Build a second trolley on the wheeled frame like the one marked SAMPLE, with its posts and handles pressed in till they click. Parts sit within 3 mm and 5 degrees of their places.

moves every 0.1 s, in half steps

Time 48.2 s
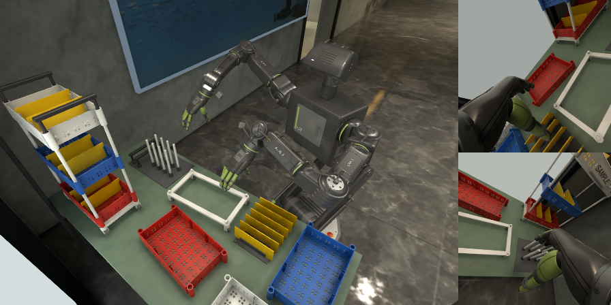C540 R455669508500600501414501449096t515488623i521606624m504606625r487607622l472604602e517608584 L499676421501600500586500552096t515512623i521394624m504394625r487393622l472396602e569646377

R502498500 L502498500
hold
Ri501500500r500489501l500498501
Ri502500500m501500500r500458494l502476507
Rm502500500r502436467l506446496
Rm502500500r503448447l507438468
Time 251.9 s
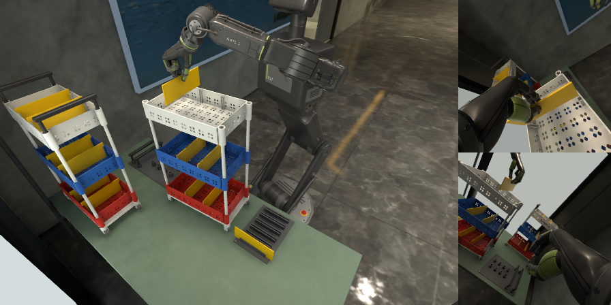C540 R449603580481592466455461420025t515527624i524566625m506567625r490540566l478539560e525606646 L454589460495600503586506449000t515461624i524447625m507446625r490457555l478458550e544565424

hold
hold
hold
hold
hold
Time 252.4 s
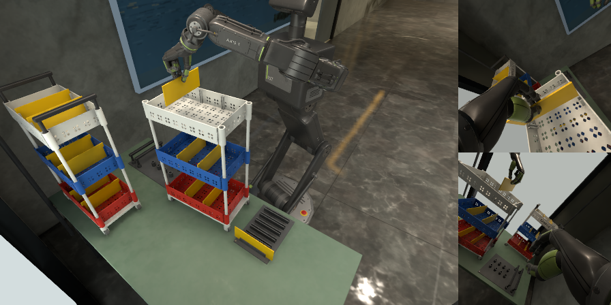C540 R449604581481592466455461420025t515527624i524566625m506567625r490540566l478539560e525606646 L454589460495600503586506449000t515461624i524447625m507446625r490457555l478458550e544565424

hold
L506496499
hold
L506496499
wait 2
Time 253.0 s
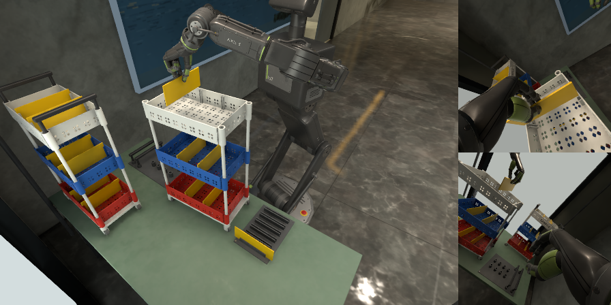C540 R449604581481592466455461420025t515527624i524566625m506567625r490540566l478539560e525606646 L454589460495600503586506449000t515461624i524447625m507446625r490457555l478458550e545565423

hold
L504502500496500502500
L504506500494502503500
L504510502
L504512502
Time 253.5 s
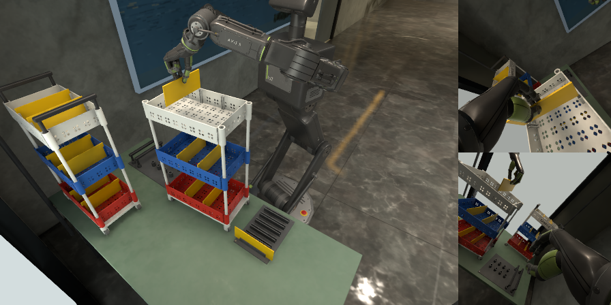C540 R449604581481592466455461420025t515527624i524566625m506567625r490540566l478539560e525606646 L454591460494600501585506448000t515461624i524447625m507446625r490457555l478458550e545565423

L504510502
L506506503
L504504502502500500500
L502506496506500497500
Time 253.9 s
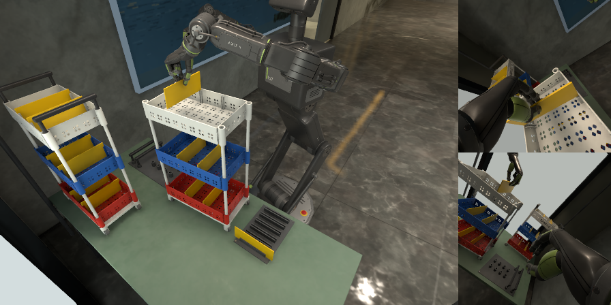C540 R449604581481592466455461420025t515527624i524566625m506567625r490540566l478539560e525606646 L454593461494600501585506448000t515461624i524447625m507446625r490457555l478458550e545566422

L499512494506500495500
L499520494504500498500
L502534496
L504548496502500500500
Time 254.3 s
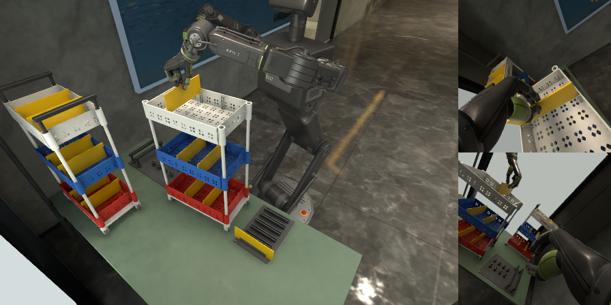C540 R449604581481592466455461420025t515527624i524566625m506567625r490540566l478539560e525606646 L454598460496600504585506448000t515461624i524447625m507446625r490457555l478458550e545570421

L504554498e503520488
L504552498t503487496
L504532500
L504510500
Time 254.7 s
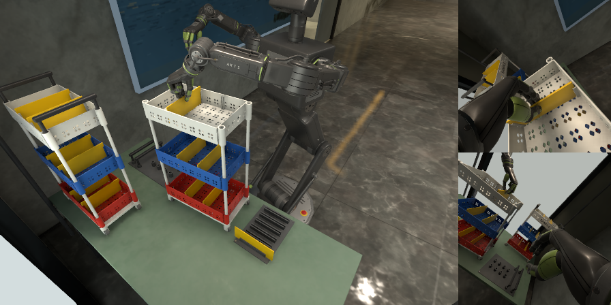C540 R449604581481592466455461420025t515527624i524566625m506567625r490540566l478539560e525606646 L454608459496600505585506448000t516461624i524447625m507446625r490457555l478458550e545574418

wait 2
Lt502490497i498505498m499505498
L504498500t501497499i499502499m500502499
L504496500t500501500i500499500m500499500
L504494500t500503500i501497500m500497500
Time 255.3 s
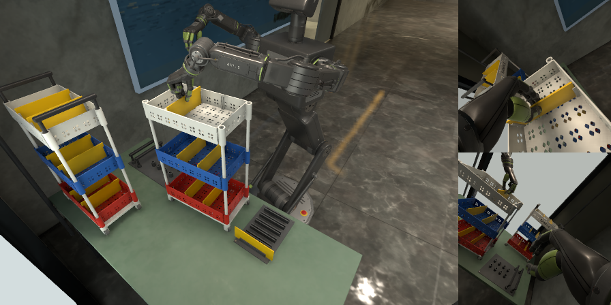C540 R449604581481592466455461420025t515527624i524566625m506567625r490540566l478539560e525606646 L454608459496600505585506448002t516462624i524445626m507445625r490457555l478458550e545574418

L502490500t500505500i500495500m500495500
L502484500t500508500i500492500m500492500r500502504l500502504
L504464500t500505500m500494500l500501503
L506440495500498500500i500496500m500497500r500502507l501502506
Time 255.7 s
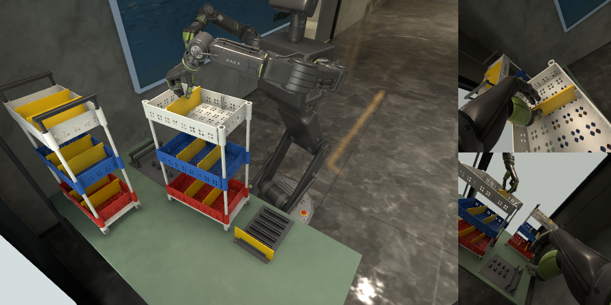C540 R449604581481592466455461420025t515527624i524566625m506567625r490540566l478539560e525606646 L454603459496600505585506448016t515469624i524438625m507438625r490459559l478459553e545573419

L513424472500490500500r500500504l501501502
L524422445500482500500r500500503l501502503e528460499
L537430418500476500500r500500502l501501503e545464485
L547444398500472500500t499500500r500500502l500500504e554474476
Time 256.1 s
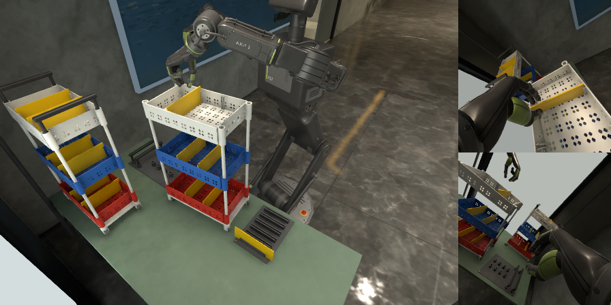C540 R449603581481592466455461420025t515527624i524566625m506567625r490540566l478539560e525606646 L459588446496600504592506461016t516469624i524437625m507438625r490459563l479461558e551565418

L552464388500470500500r500500502l500500502e561486469
L556480387498472500500r500500502l500500501e563494467
L559498391498472498500
L561516395500472498500r500501501
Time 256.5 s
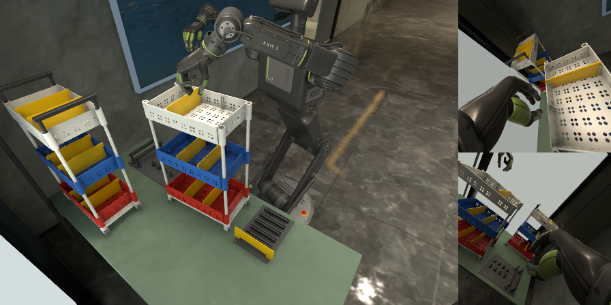C540 R449603580481592466455461420025t515527624i524566625m506567625r490540566l478539560e525606646 L471585423495600503598505481016t515469624i524437625m507438625r490459565l478461559e565564411

L564538401500472500500
L564556407500470500500e579526465
L564572419500470500500
L561582429498472500500
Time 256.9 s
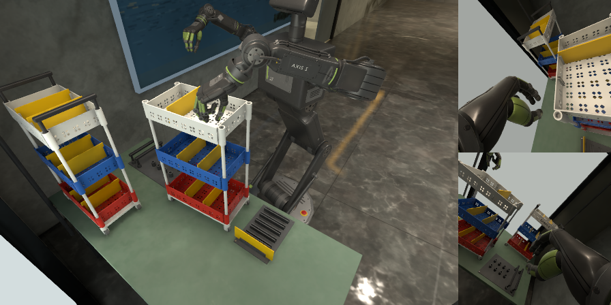C540 R449603581481592466455461420025t515527624i524566625m506567625r490540566l478539560e525606646 L484598404495600502600505503016t515469624i524437625m507438625r490460566l478461559e581570404

L556594440498472498500
L553600448500472498500
L550606456500472500500e559540488
L546612465500472500500e551536492
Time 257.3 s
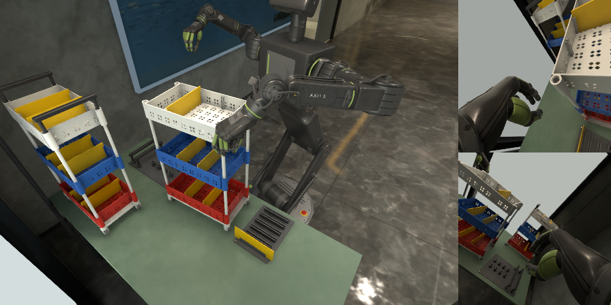C540 R449603581481592466455461420025t515527624i524566625m506567625r490540566l478539560e525606646 L495621393495600500597505524016t515469624i524437625m507438625r490460566l478461559e595580400

L543614473500472500500
L540616478500470500500
L536616482500470500500
L535620486500472498500
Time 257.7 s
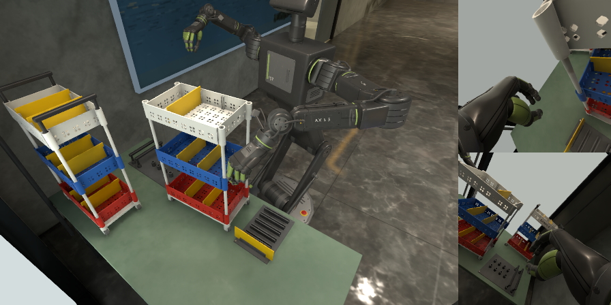C540 R449603581481592466455461420025t515527624i524566625m506567625r490540566l478539560e525606646 L503646389496600499589504544016t515469624i524437625m507438625r490460566l478461559e603589399

L533620490498472500500e508532497
L531620493498472500500
L530620497500470500500
L528620499500470500500
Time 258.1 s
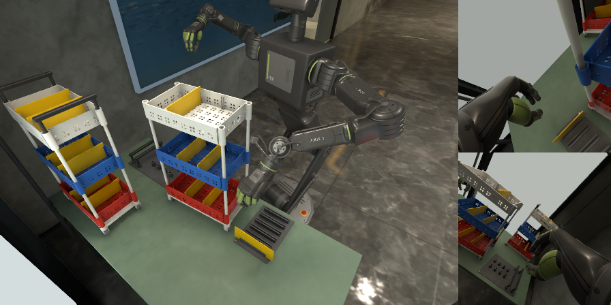C540 R449603581481592466455461420025t515527624i524566625m506567625r490540566l478539560e525606646 L510673388497600498578504562016t515469624i524437625m507438625r490460566l478461559e603597398

L524622501500470500500
L522622502498472500500e468552499
L521622504498474500500e460556502
L519622506500478500500e460562506
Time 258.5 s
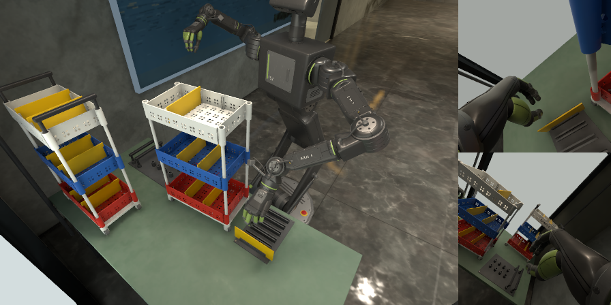C540 R449604581481592466455461420025t515527624i524566625m506567625r490540566l478539560e525606646 L515699388497600496564504576016t515469624i524437625m507438625r490460566l478461559e596608398

L517622506500486500500e463564510
L513616507e465564514
L509604505e470560517
L506588503e474556519
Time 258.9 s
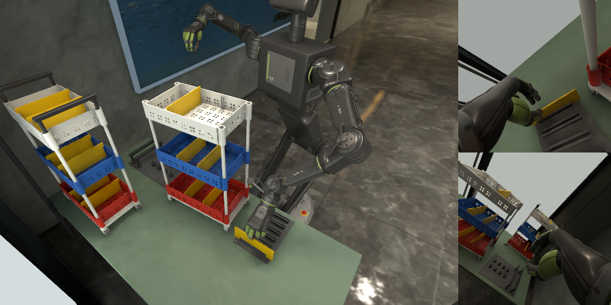C540 R449603581481592466455461420025t515527624i524566625m506567625r490540566l478539560e525606646 L517721389498600496561504579016t515469624i524437625m507438625r490460566l478461559e589622401

L502566500e478542517
L502550500e483532514
L502524500
hold
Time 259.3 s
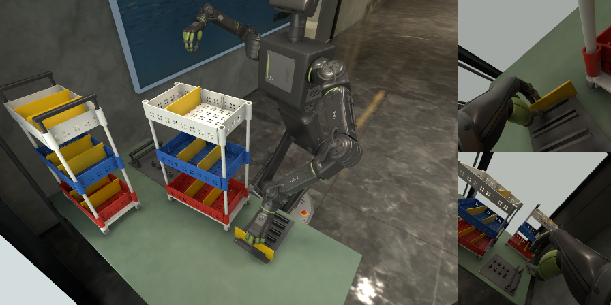C540 R449603581481592466455461420025t515527624i524566625m506567625r490540566l478539560e525606646 L517732390498600496561504579016t515469624i524437625m507438625r490460566l478461559e585629404

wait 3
L500500500
L498500498
hold
hold
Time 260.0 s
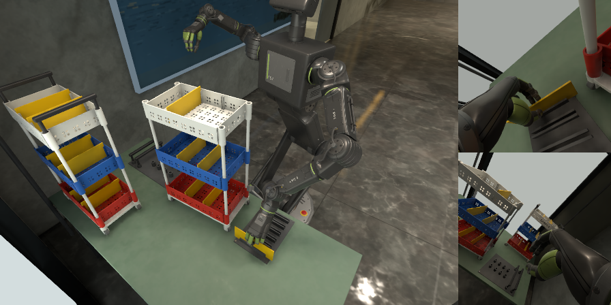C540 R449603581481592466455461420025t515527624i524566625m506567625r490540566l478539560e525606646 L517732389498600496561505579016t515469624i524437625m507438625r490460566l478461559e585629404

hold
L500500500t500495500i500505500m500504500
L500500500500502502500
L500502500t500495500i500505500m500504500
Lt500495500i499506500m500504500
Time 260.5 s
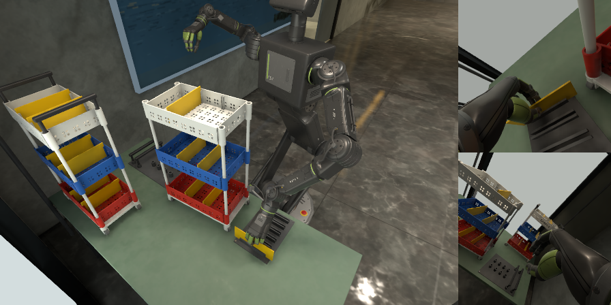C540 R449603581481592466455461420025t515527624i524566625m506567625r490540566l478539560e525606646 L517733389497600496562505578008t515464624i524442625m507441625r490460566l478461559e585630404

Lt500496500i500505500m500504500
L502500500t500495500i500506500m500504500
L502502500t500500499i500501500m500505501
Lt500500499m500502500
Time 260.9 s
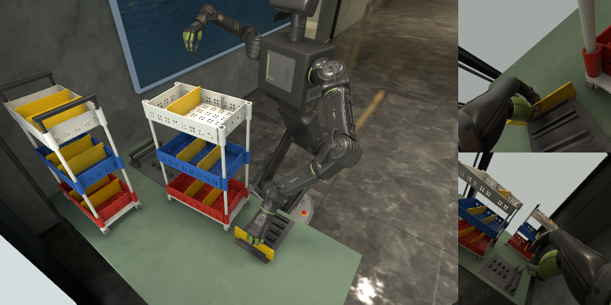C540 R449603581481592466455461420025t515527624i524566625m506567625r490540566l478539560e525606646 L517733389497600496562505578002t515462625i524446626m507446626r490460566l478461559e585630404

Lt501493498i499505498m499502499
L500498500t501486496i498507497m499503497r500500497l501499498
L500484500t502482495i498509497m499505497
L502468500t502484495m500506497r500500497l501499497
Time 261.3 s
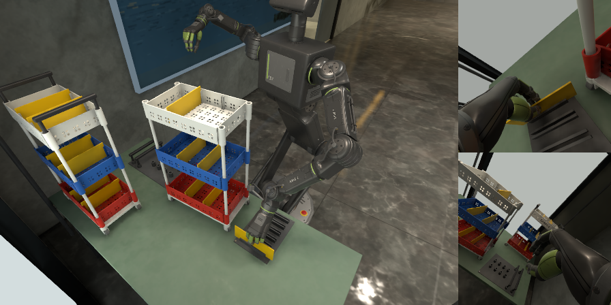C540 R449603581481592466455461420025t515527624i524566625m506567625r490540566l478539560e525606646 L516731389497600496562505578000t515460624i524446626m506446625r490460563l479460558e585629404

L504448500500502500500r500500497
L506432501500506500500m499507496l500500498e526452481
L512410503500514500500r500500497l500500498e544440479
L521394506500520500500e562430481
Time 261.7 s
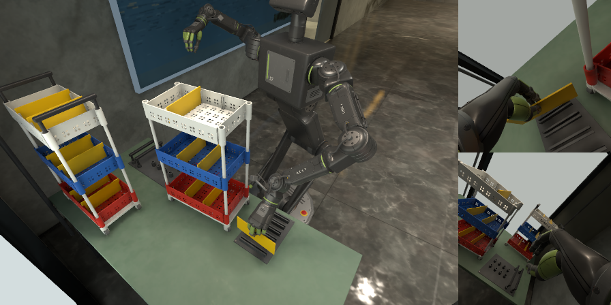C540 R449603581481592466455461420025t515527624i524566625m506567625r490540566l478539560e525606646 L518718390497600496566505575000t515460625i524446626m506445625r490460561l479460555e592620400

L525380507500524500500r500499497l500499498e573426488
L523376512500526500500e578426496
L521372512500526500500r500499497l500499498e579434504
L520374514500526500500e579442509
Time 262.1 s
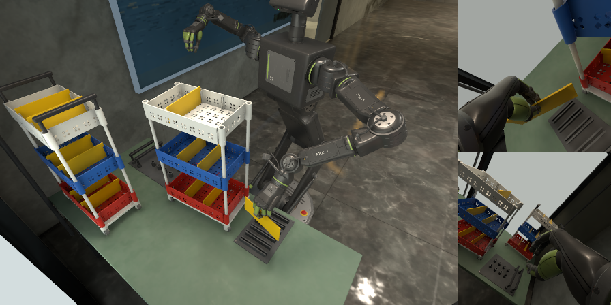C540 R449604580481592466455461420025t515527624i524566625m506567625r490540566l478539560e525606646 L523689392496600496580506560000t515460625i524446626m506445625r490459558l478459553e608605399

L518374516502526500500e576456516
Re500496500 L514372519502526500500r500499499l500499498e569468521
L510372519500526500500e559480524
L508374521500526500500e547490521
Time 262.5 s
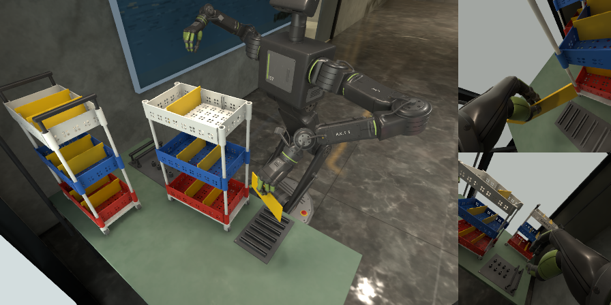C540 R449603581481592466455461420025t515527624i524566625m506567625r490540566l478539560e525606646 L526662397495600498590506544000t515460625i524446626m506445625r490458556l478458551e623598403

L504372522500526500500r500498499e532490517
L501374524500526500500e517488508
L497374526502526500500e502482504
L493374529502526498500
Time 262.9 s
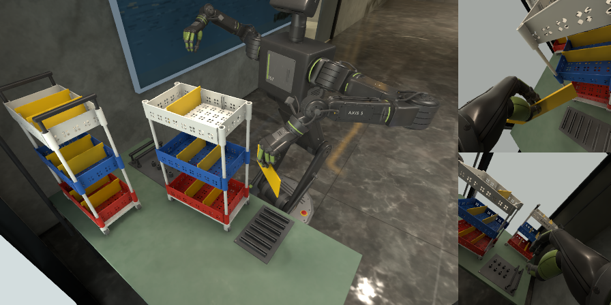C540 R450603581480592466455461420025t515527624i524566625m506567625r490540566l478539560e525606646 L526635403494600499596506526000t515460625i524446626m506445625r490456555l478458550e628595406

L487374530500526498500
L481376532500526500500
L478380537500526500500
L472382541502526500500t501486495i497509496e451440493
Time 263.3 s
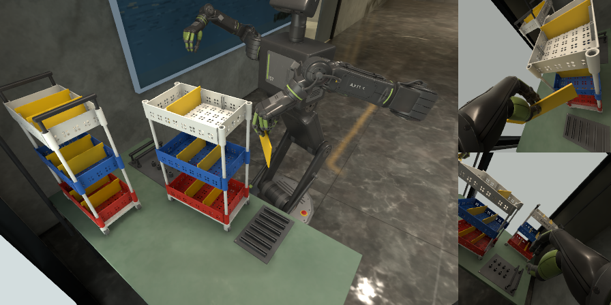C540 R449603581480592466455461420025t515527624i524566625m506567625r490540566l478539560e525606646 L522612409494600499599506509000t515460625i524446626m506445625r490456555l478458550e621587404

L465384544502526500500
L459386547500524500500
L451392550500524500500
L444400554500526500500
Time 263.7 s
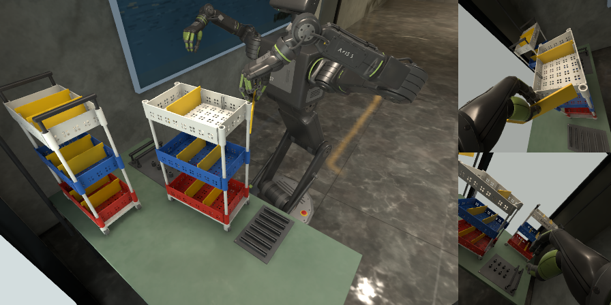C540 R449603581480592466455461420025t515527624i524566625m506567625r490540566l478539560e525606646 L512585421494600501599506488000t514460624i523446626m506445625r490456555l478458550e607573403

L434410559500526500500e414432519
L424422563500526502500e408436526
L413442566500526502500e401448531
L405466569500526500500e395462534
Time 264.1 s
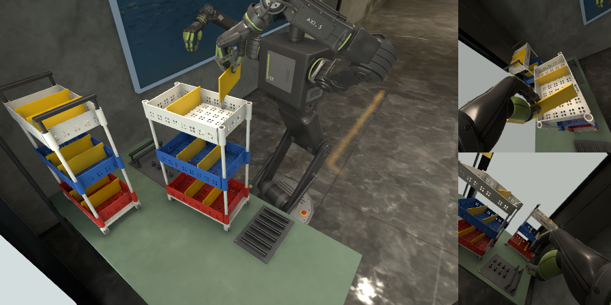C540 R449603581480592466455461420025t515527624i524566625m506567625r490540566l478539560e525606646 L494570434495600502595506469000t514460624i523446626m506445625r490456555l478458550e587559409

L404502565500524500500e399484529
L410534558500524502500e412504522
L434562539500522502500e438524507
L462574522500518502500e463534492
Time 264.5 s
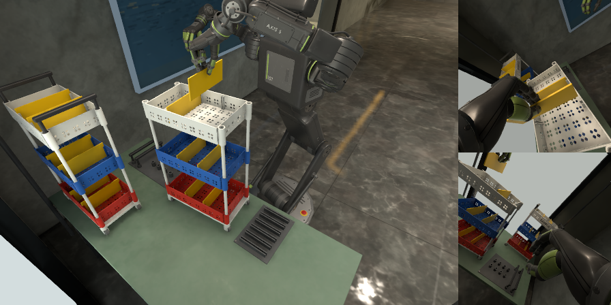C540 R449604581481592466455461420025t515527624i524566625m506567625r490540566l478539560e525606646 L477579446495600502588505453000t514460624i523446626m506445625r490456555l478458550e568559413

L487570507500512502500e486534485
L500554500502506502500e498526486
L504530498
L504510500
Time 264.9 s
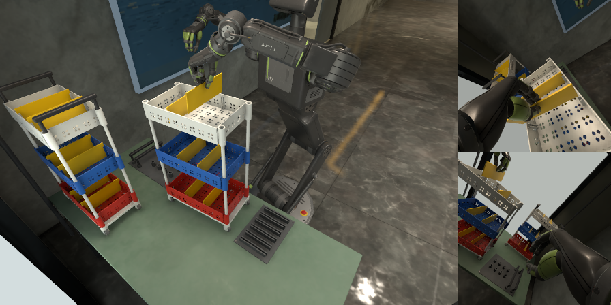C540 R449603580481592466455461420025t515527624i524566625m506567625r490540566l478539560e525606646 L476589446495600504586506449000t514460624i523446626m506445625r490456555l478458550e566565410

L502500502
hold
hold
hold
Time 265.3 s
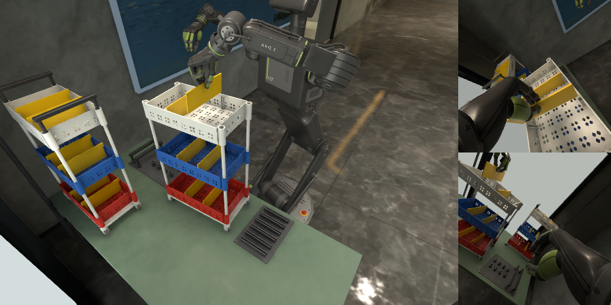C540 R449604581481592466455461420025t515527624i524566625m506567625r490540566l478539560e525606646 L475589446495600504586506449000t514460624i523446626m506445625r490456555l478458550e566565410

hold
hold
L506498499
hold
hold
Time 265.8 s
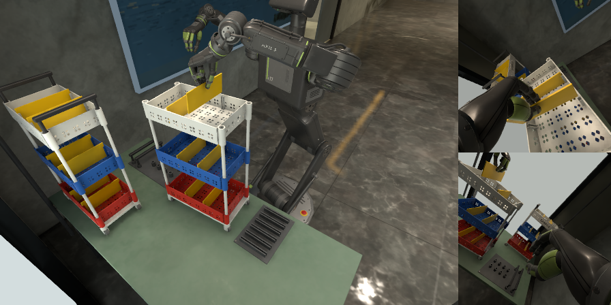C540 R449604581481592466455461420025t515527624i524566625m506567625r490540566l478539560e525606646 L476589446495600504586506449000t514460624i523446626m506445625r490456555l478458550e567565410

hold
L506500501494500499500
L508506501492498497500
L506510503494498497500
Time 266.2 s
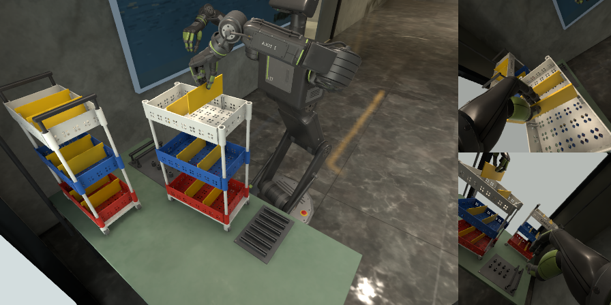C540 R449604581481592466455461420025t515527624i524566625m506567625r490540566l478539560e525606646 L476590446496600500587503450000t514460624i523446626m506445625r490456555l478458550e567564411

L504512502
L504510502
L506506501
L504506500504500498500
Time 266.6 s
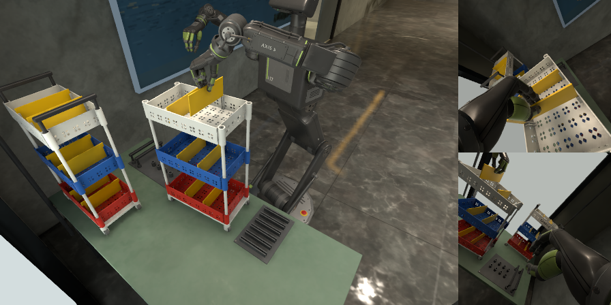C540 R449604581481592466455461420025t515527624i524566625m506567625r490540566l478539560e525606646 L477592447497600499587502450000t514460624i523446626m506445625r490456555l478458550e567564410

L502508498506500497500
L499514494506500497500
L499518492504500498500
L501534494
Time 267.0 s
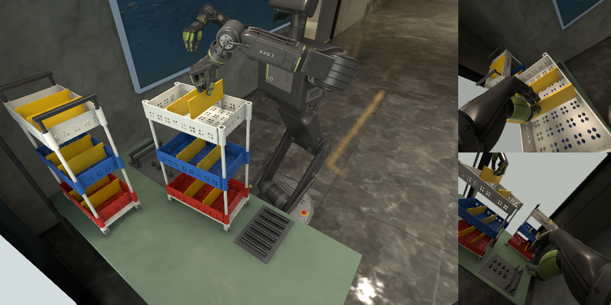C540 R449604581481592466455461420025t515527624i524566625m506567625r490540566l478539560e525606646 L476596446499600503587502450000t514460624i523446626m506445625r490456555l478458550e566567410

L504548496502500500500e505516489
L504554498
L504550500
L504532500
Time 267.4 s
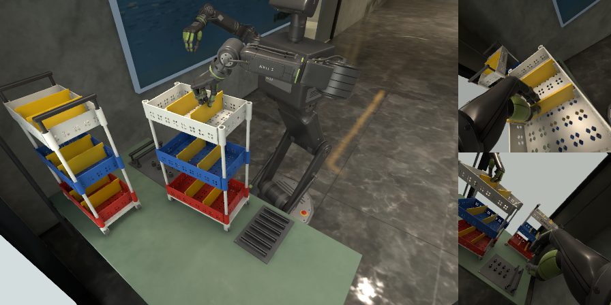C540 R449604581481592466455461420025t515527624i524566625m506567625r490540566l478539560e525606646 L476608446499600504587502450000t514460624i523446626m506445625r490456555l478458550e567571407

L504510500
hold
hold
R495520509500516496500t500494500i500506500m501505500 Lt501493498i499505499m500504498
R488544519499530494500 L502496498t501500500i500501500m500501500
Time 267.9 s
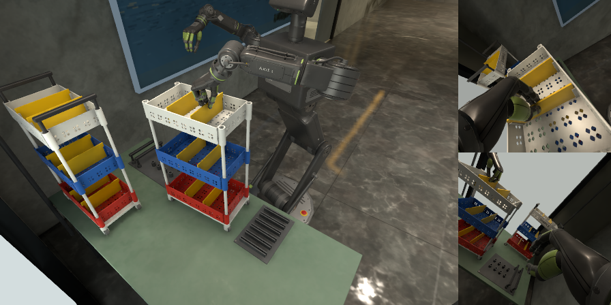C540 R448605581480592467451461422027t515526624i524567625m506568625r490540566l478539560e527606646 L476608446499600504587503450000t514460625i523446626m506445625r490456555l478458550e567572407

R483560526499540492500 Lt500502500i500498500m500498500
R481568528499546490500m500502500 L504494500t500504500i500496500m500496500
R481572530499548490500 L504492500t500508499i500491499m500491499r500501502l500501501
R481572530499550490500e540470496 L502484500m500493500r500504504l501502505
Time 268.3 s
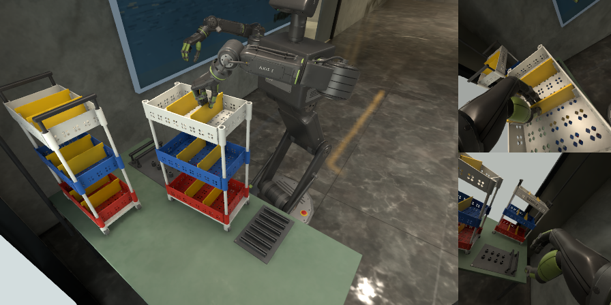C540 R444620588477594473426466442036t515521624i524572625m507572625r490540566l478539560e537603646 L476607446499600504587503450008t514464625i523442626m506441625r490457556l478458551e567571407

R481570530499550490500e526462497 L502466500i500495499m500497500r500501505l500501504
R483572530499548490500e512456497 L506448497t501501500r500503505l501502506
R487574530499548490500e500470498 L528444481r500500506
R489572527499548490500e490492501 L554446462l501501504
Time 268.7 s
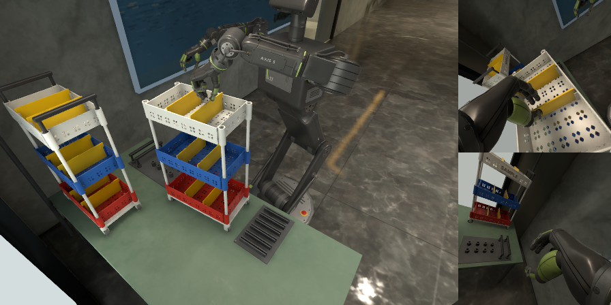C540 R439637595477595481408472473036t515521624i524572625m507572625r490540566l478539560e541595645 L478598444499600504587502450017t515469624i523437625m506438625r490460562l479461557e568568408

R493572527501548490500e482524504 L578456443500496502500m501500500e576498480
R495574529501548490500e480550502 L596468435500492504500r500500502e596508476
R497572528499550490500 L604474436501486508500l500500501e612518476
R499574530499550490500 L606486438501480510500e621532481
